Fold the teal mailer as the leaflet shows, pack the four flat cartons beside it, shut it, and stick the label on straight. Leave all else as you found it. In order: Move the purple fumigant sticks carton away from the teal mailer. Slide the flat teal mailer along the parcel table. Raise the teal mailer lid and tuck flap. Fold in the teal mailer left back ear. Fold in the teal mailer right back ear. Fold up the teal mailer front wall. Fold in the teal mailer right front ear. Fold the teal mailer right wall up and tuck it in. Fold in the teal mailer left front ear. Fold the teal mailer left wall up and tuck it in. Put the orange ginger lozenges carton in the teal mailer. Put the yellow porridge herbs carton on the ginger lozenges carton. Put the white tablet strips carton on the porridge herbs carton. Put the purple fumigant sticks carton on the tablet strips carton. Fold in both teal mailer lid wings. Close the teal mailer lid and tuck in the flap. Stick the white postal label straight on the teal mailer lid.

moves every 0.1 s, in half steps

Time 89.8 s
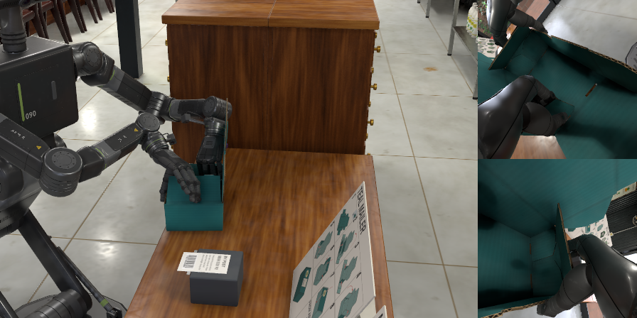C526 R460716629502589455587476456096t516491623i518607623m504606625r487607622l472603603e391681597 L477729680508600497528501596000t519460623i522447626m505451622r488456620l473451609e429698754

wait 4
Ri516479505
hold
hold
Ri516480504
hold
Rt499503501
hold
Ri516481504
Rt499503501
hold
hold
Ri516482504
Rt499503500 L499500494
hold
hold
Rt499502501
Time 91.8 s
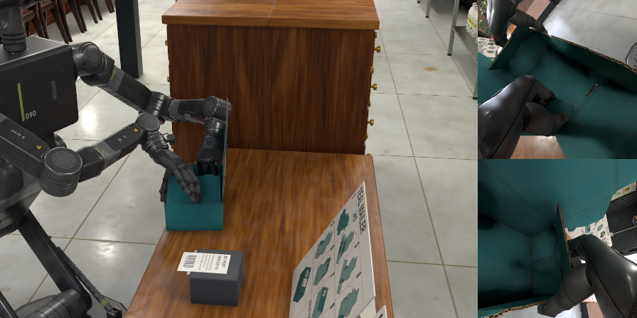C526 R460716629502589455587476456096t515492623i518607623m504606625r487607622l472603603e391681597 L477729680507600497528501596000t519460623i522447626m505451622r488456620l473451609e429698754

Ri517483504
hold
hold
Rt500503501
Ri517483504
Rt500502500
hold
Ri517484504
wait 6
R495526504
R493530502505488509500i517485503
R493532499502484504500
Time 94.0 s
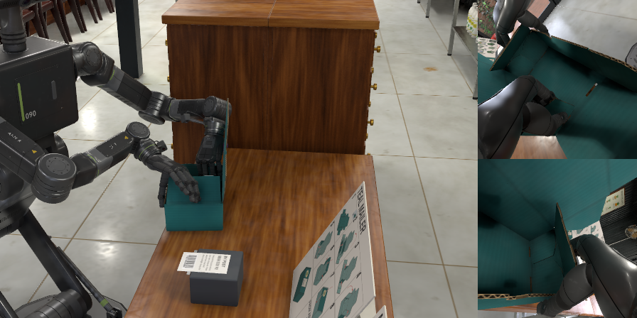C526 R459718627516586451588465467096t516491623i519608623m504606625r487607622l472603603e387683592 L476729680507600497528501596000t520460623i522447627m505452622r488456620l473451609e429698754

R494536495500478500500
R494532498502482504500 Lt498468483
R496528502503486510500i516485503
Rt500497500i508490501
Ri503497500
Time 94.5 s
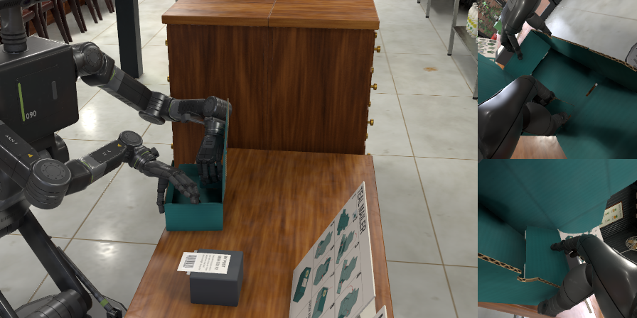C526 R459721627525584452589460477096t515491623i536596626m502608624r487607622l472603603e385684588 L476729680507600496528501596000t520460623i522446627m505452622r488456620l473451609e429698754

Ri499501499m502498501
Rt500499500i497504499m503497501
Rt500499500i496506498
Ri495508498m504496502
Ri494509497
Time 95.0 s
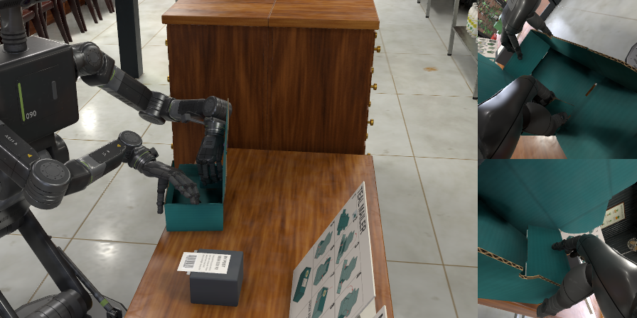C526 R459721627524584452589461477096t515488623i533600626m501610624r487607622l472603603e384684587 L477729680507600497528501596000t520460623i522447627m505451622r488456620l473451609e429698754

Ri493509497m505494502
Ri493508497m506492502
Ri493507497
Ri494506497m507491502
Ri494506497m507490502
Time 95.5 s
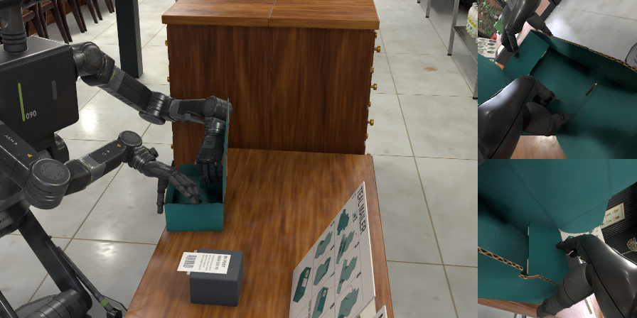C526 R459721627524584452589461477096t515488623i525607624m502610625r487607622l472603603e384684587 L477729679507600497528501596000t520460623i522447627m505451622r488456620l473451609e430698754

Ri494505497m507489502
Ri493504497m507489501
Ri494503498m507488502
Ri495502498m507488502
R497514498502500507500i497501499m507488502
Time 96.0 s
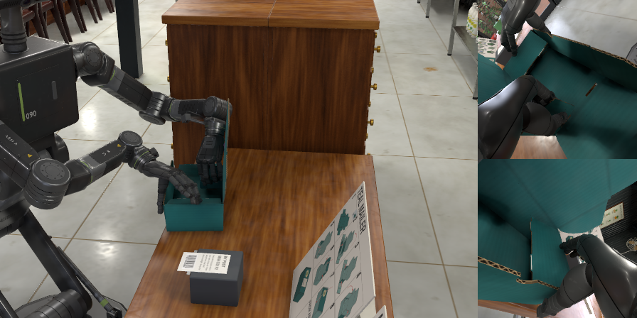C526 R459721627525584452589461477096t515488623i519610622m503609625r487607622l472603603e384684587 L477729679507600497528501596000t520460623i522447627m505451622r488456620l473451609e430698754

R497514498m507488502
Ri499500499m507487502
R497512498503496510500
R495504496502484517500i500499500m507487502e499484479
R496498495502470527500m507486502
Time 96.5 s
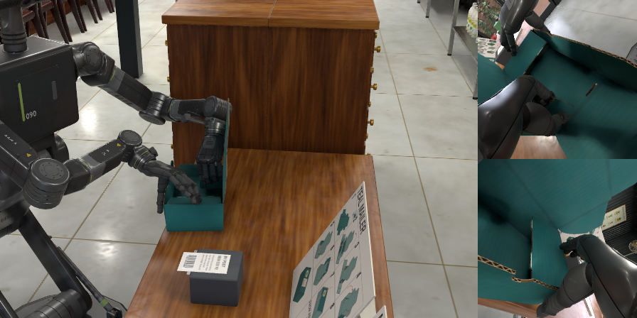C526 R459720626524585453591464481096t515488623i519609623m503607625r487607622l472603603e384683586 L477729679507600497528501596000t520460623i522447627m505451622r488456620l473451609e430698754

R496492495503462532500i501499500
R498490499504460534500m507488501
R500490503505462532500i502501499
R502490507507466536500i502502499m508493500
R503488510512476540500i503503498m508496500
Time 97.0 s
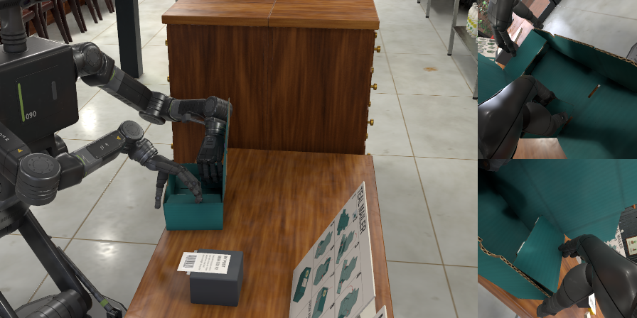C526 R460716624515590460599485504096t515488623i519605624m503598626r487607622l472603603e383675577 L477729679507600497528501596000t520460623i522446627m505453621r488456620l473451609e430698754

R502488514517482543500i503504498m508499500e517464501
R503488515520486546500i503505498m509501500
R503488515520486546500i503506497m509503499
R505490516520486546500i503506497m509505499 Lt496468483m500501500l498499500
R505492516520484543500t500501500i502505497m509506499r500499500l500501500
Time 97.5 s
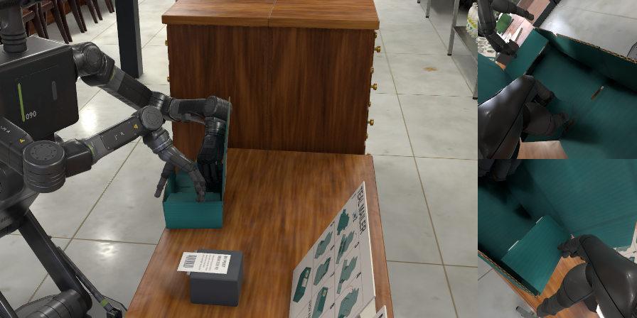C526 R461712625487595472598516510096t515488623i521606624m503597626r487607622l472603603e388668579 L477729680507600497528501596000t521461624i522447627m505454621r488456620l475452609e429698754

R505494509519476535500m510507500 Lm500500501l496499501
R504500505518466526500t500503501i502503498m510507499r500497500l500499501
R503504500517456521500t500502501m510509499 Lt496467482m500501499l495499501
R501508498515452517500t500503501i501503497m510509498r500497500l500498501
R501510498516450515500m510511499
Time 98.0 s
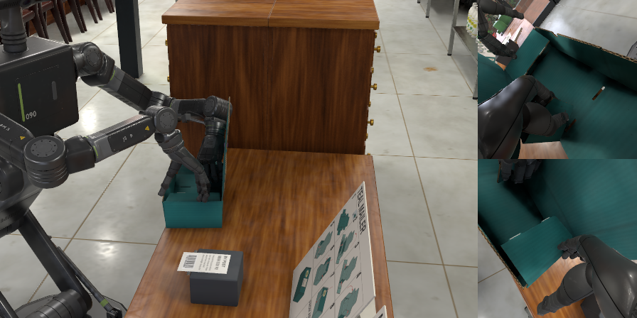C526 R463710622478595477589529535094t515491624i522607623m504593625r487603622l473600604e389665579 L477729680508600497528501596000t521461624i522447626m505455621r488456620l475451609e429698755

R503510500516450515500t500504501i500498500m504508500r500497500l500499501
R503510500516450515500i499492502m501507500r500497500
R502514501516450512500t500504500i499489503m500506500r500497500l499499501 Ll494499500
R502518501514452508500i500490503r500497500
R500520497513452503500i500491502m502507501r500497500
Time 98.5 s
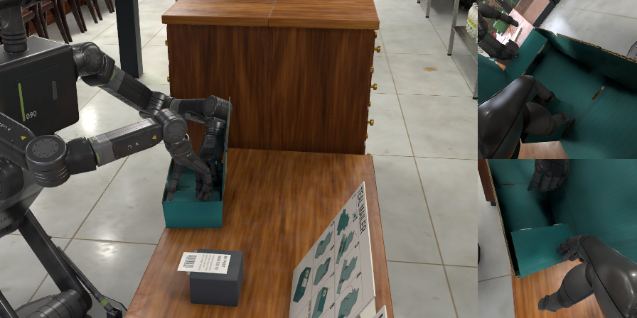C526 R465710621481596479569528566081t515496624i521598625m503588624r487597622l472598606e390665581 L477729680508600497528501596000t521461624i522447626m505455621r488456620l474450609e429698755

R501524493510454500500i500496501r501498500l500498501 Li497522490l493499501
R502528491511454499500t500504500i500496500m501504501r501497500l500497501
R501530493510456500500t500503501i500501500r501498500l500497501
R501532496510456500500t500510501i500497500m501501502r501497500l500496502
R501532496508456499500t501522500i500490501m501499502
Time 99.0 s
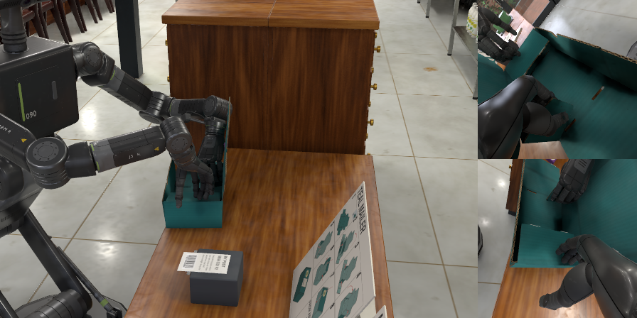C526 R467712620494598483544518588069t515503625i521593626m503581623r487588621l472593608e390667582 L477729680508600497528501596000t520461624i521447627m505455621r488456620l474450610e430698754

R500534497510456500500t501523500i500488501m501497502r500498500l500495502
R498536496513460500500t502531496i500482500m501498502e513502525
R496536495516462502500t499493499i500496499m501506503r500496500e515496527 Lt495467482l494501499
R495536494518466503500m501510504l500499500e518490529
R495536494516466505500t498484501i501499499r500495500l500498500e522486540
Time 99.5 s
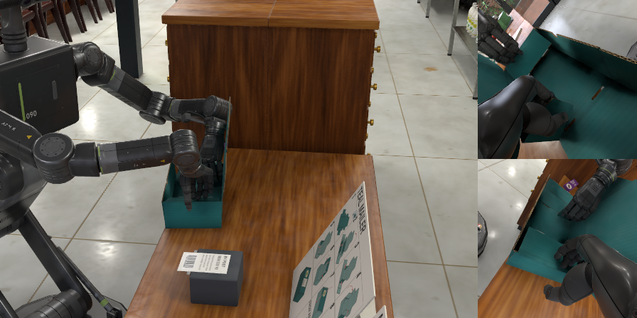C526 R469715621501600495518505598044t515517624i521583626m504571619r487585621l472589609e392666586 L477729680508600497528501596000t520460623i521446627m505454621r488456620l474450609e430698754

R495536496518466503500i501498499m501514507e525482552
R500524497516470499500m501511505 Lt496469483m500505498l496501500
Rm500506504l500498500
R497502500503492500500i500500501l500498500
Rm499496499l500497500
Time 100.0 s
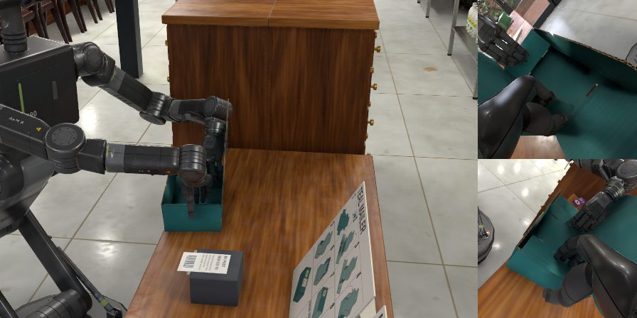C526 R469719621501600505499495600058t515512625i521581625m504588628r487582621l472585609e397664595 L477729679507600496529501596000t519460623i522446627m504452622r488456620l471449610e430698754

Rm499493498
R497502500t500501500m500499498r500499500 Lm501506497l499502500
R494510508499502502500m500499499r500496500l500496500
R489520517499504502500t501508499i500496500m500497499r500495500l500496500e493512487
R487526520e491512483
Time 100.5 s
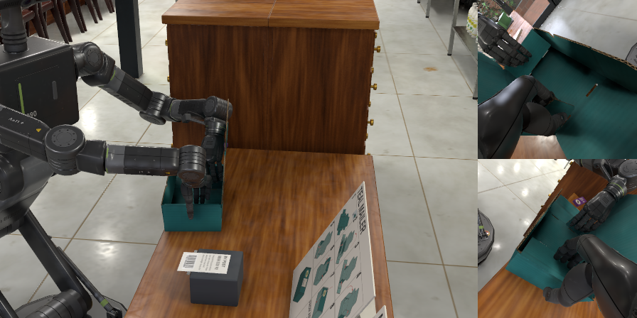C526 R468721623500600505500495600050t515516624i521580626m504583625r487578621l472580609e396665595 L477729679507600496529501596000t519460623i522446627m504452622r488456620l471450610e430698754

R489524517497502500500l500498500e494506488
R493516509t500505500i500495500m500497500r500497500l500496500
R496508505497500500500m500497500r500497500
R496506502497500500500t500508500m500497500r500497500 Lm501507496l499500500
Rt501510499i500496500m500497500r500497500l500498500
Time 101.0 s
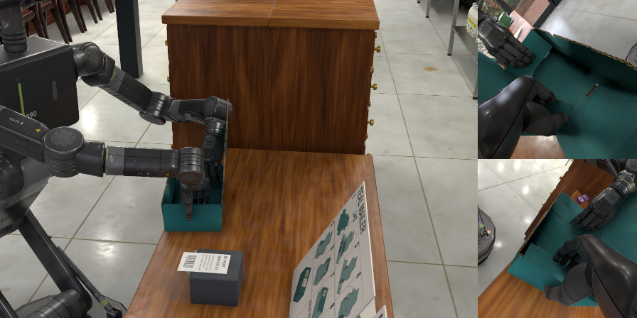C526 R467724625500600503501497600045t515518624i521576626m504579625r487574621l472576609e396665593 L477729679507600496529501596000t519460623i522446627m504452622r488456620l471451610e430698754

R497506500t501512498i500495499m500497499r500497500l500498500
Rt501513498i500494499m500496500l500497500
R496506502t501514498i500494499r500498500
R498504503500498500500i500494499m500497500
R498506503t501515497i500494499 Lr500499500l500500499
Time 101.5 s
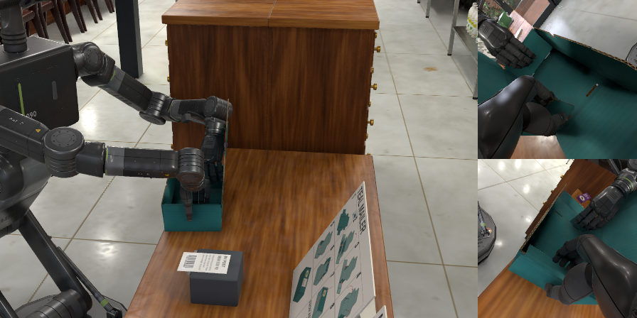C526 R467725624500600502501498600038t515521624i521573625m504574625r487572622l472573609e396665593 L477729679507600496529501596000t519460623i522446627m504452622r488456620l471451610e430698754

R498506503499498502500t501516497i500492499m500496499r500497500l501498500
Rt501517496
R496504505t501518496i499492498
R496504505498500499500t501519496i499492499m500497500r500498500l500498500
R496506505t501519495i499491498r500498500l500498500
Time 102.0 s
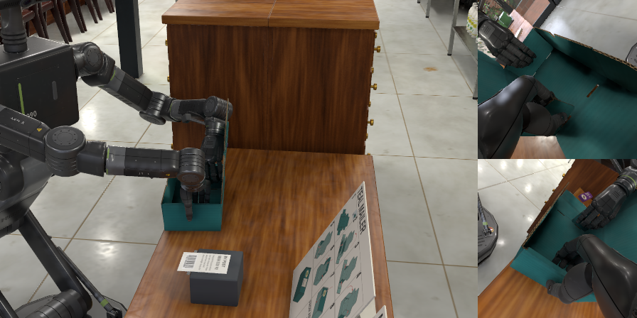C526 R467725623499600500500500600027t516527623i521568625m504570624r487568622l473571609e396665594 L477729679507600497528501596000t519460623i522446627m504452622r488455620l473451609e430698754

R498506503t501519495i500491498m500497499r500498500l500498500
R496506505t501519494i500490498m500496499r500497500l500497500 Lm501507495l499500501
R496506505500498500500t501519494
R496508505t501519494i500491498m500497500
R496508502497498500500t501519494i500490497m500497500r500498500l500498500
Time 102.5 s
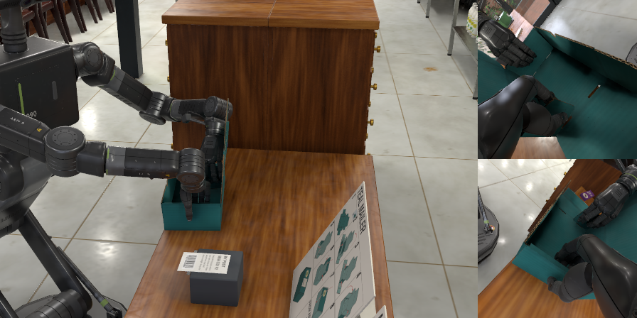C526 R467726623500600499500501600019t516532622i521565625m504566624r487565622l473567609e396665594 L477729679507600497528501596000t519460623i522447626m508451622r488455620l473451609e430698754

R497512500497500500500t501521494i500488497l500498500
R497514498497500500500t501522493m500496499r500496499
R496514495t501523492i499487496 Li497521491m497509495
R496516495t501523491i499486495m500495498r501495499l500499500
R498516493503500500500t501524491i499485495
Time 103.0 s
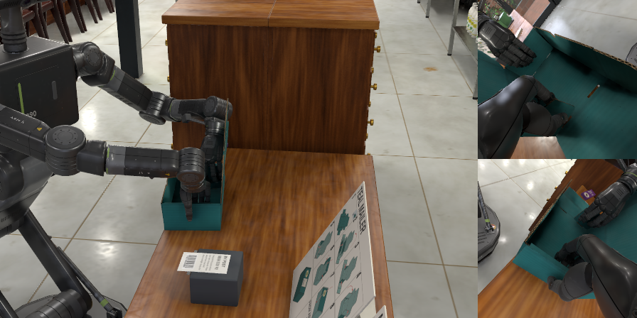C526 R467726623500600498500502600018t516533623i521565625m504566624r487565622l472565609e396665595 L477729679507600496528501596000t519461623i522448626m508452622r488455620l472451610e430698754

R496516492504500501500
R496516492506500502500t501525490i499484495m501494498r500495498 Li497519491m497509494l501500500
R496516492506500502500t501526489i499483495
R496514492504502501500
R497514490506502499500
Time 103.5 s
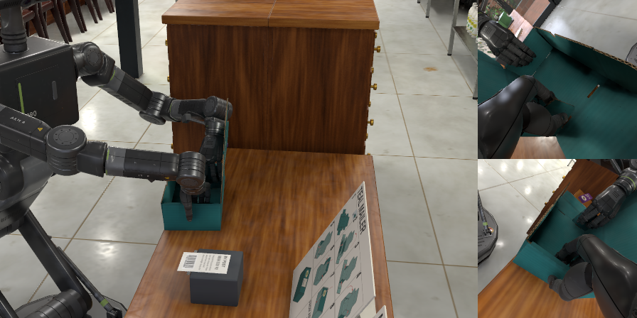C526 R467726622500600503499497600016t516535622i521566625m504566624r487565622l472565609e397665595 L477729679507600496528501596000t519461623i522447626m508451622r488455620l473451610e430698754

R497514490506502499500i500481493m500492497
R497514490504500501500
R496514492 Lt497468483i498519492m497510493l499500500
hold
hold
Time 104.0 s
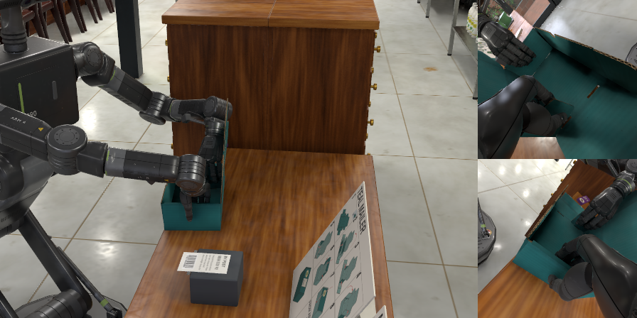C526 R467726622500600506499494600016t516535622i522566625m504566624r487565622l472565609e397665596 L477729679507600496529501596000t518460623i519447626m506451622r488455620l473451610e430698754

Li500521490
hold
R496510492503502500500
R495506494507502498500
R495504494509502495500 Li499520491
R496502495509500495500t501523491i498481494m500491497r501493498
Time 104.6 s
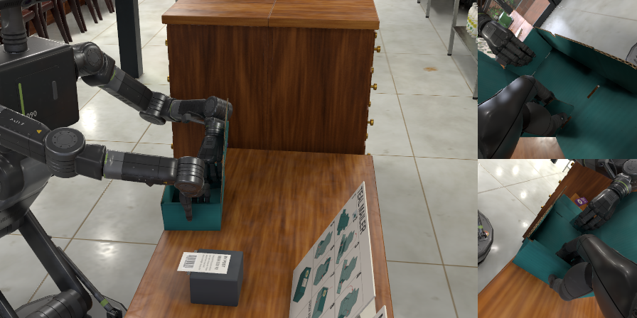C526 R467726622501600509500491600014t516536622i522565625m504566624r487565622l472565609e395667594 L477729679507600496528501596000t518460623i520447626m506452621r488455620l472451610e430698754

R495500496511500496500
R496498499511500496500t501522491i498481493m500490496l500498500
R497498500511500496500
R497496500511500496500t502522491i500483494m501492497r500495498l500497500
R497496500511500496500t502521491m501496500r500498500
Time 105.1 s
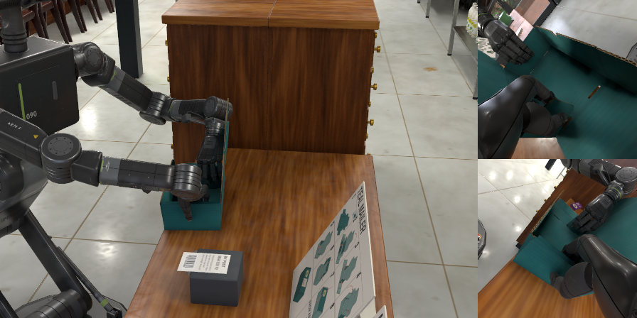C526 R467726621504599516499484599004t516540621i520559623m504560622r488560620l472563609e394669592 L477729679507600497528501596000t519460623i521447626m506452621r488455620l472451610e430698754

R497494500508500496500i500485495l500498500 Li498519491m499511493
R499496502505500496500t502522490i500484494m500494498l500498500
Ri499483493m500493497r500496499l501497499
Li497519492m500508495
hold
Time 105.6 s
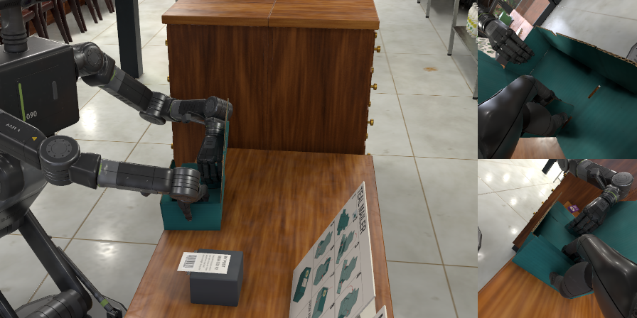C526 R467726621506598520499480598004t516540621i520559624m504559623r487560621l472561609e393669591 L477729679507600497528501596000t519460623i523447626m505453621r488455620l473451610e430698754

hold
R499496502 Li496517493m499510493
hold
R499496502498500499500 Lt496467483i494515494
R499500504490500500500t501523490i501483494m500493497r501496498l500499500 Li492511495m500506496l499501499
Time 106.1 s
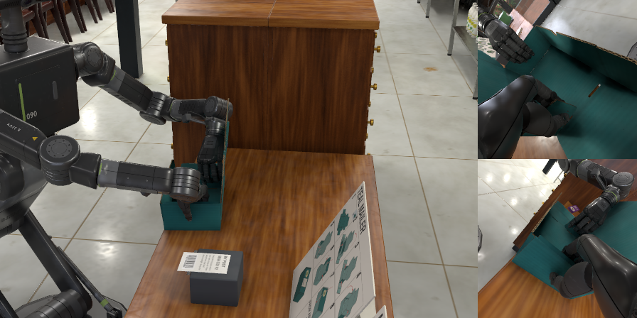C526 R467726621506598519498481598004t516540622i519559624m504559623r487560621l472561609e393669591 L477729679507600497528501596000t521462624i526448626m505455620r488455620l474450610e430698754

R499502504483502502500e501488493
R499506504478502503500 Li497521491l499500500
R498510503478502503500 Lt497471484i498524489m502506496
R498514503480502500500i499484493r500497499l500498500
R497518500484502501500 Lt497470484i496522491l499500500
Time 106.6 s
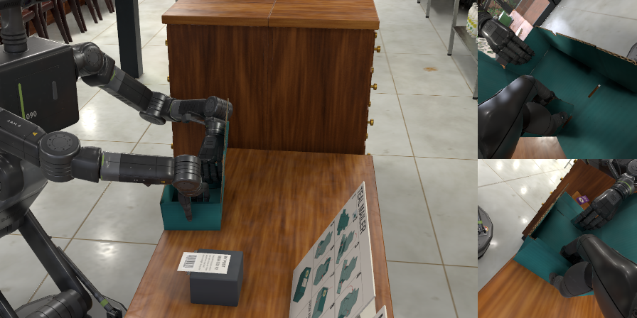C526 R467726621505600504499496600003t516539622i522558625m504558623r488558620l472560609e394666589 L477729679507600497528501596000t520460623i523446627m505452621r488455620l473451609e430698754

R497522500486502502500 Li496520492m500509495
R497528500486500502500
R497532500486500502500t503528486m500496499r500499500l500498500
R497536500485500503500 Lt497467482i495517493m500506496
R497538498485502503500
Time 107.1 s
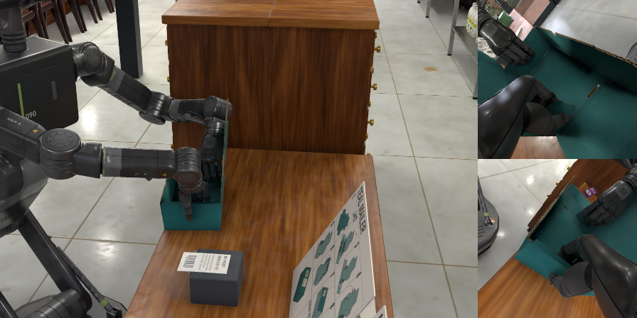C526 R467727621504600494500506600003t516539622i523557624m504558623r488558620l472557609e395665590 L477729680508600497528501596000t520461624i525448626m504454620r488455620l473451609e430698754

R496538499486502502500 Li495516493m501504497
Ri497485494r500498500l500501500
hold
Lt496465482i494513495
hold
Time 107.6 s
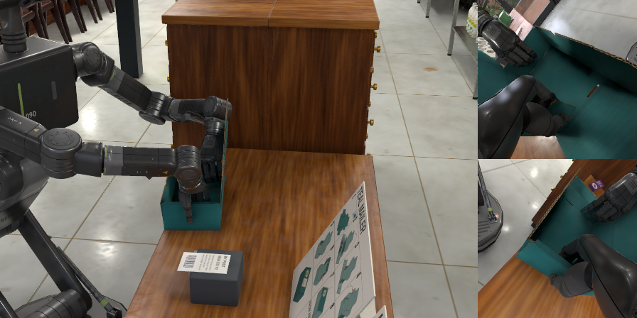C526 R467728621504599488501512599004t515539622i520557624m504558623r488558621l472558609e395665591 L477729680508600497528501596000t520462624i525449626m504454620r488455620l473451609e430698754

R498526496
Li495517493
L501500498500500500500
hold
Li492514494l500501500
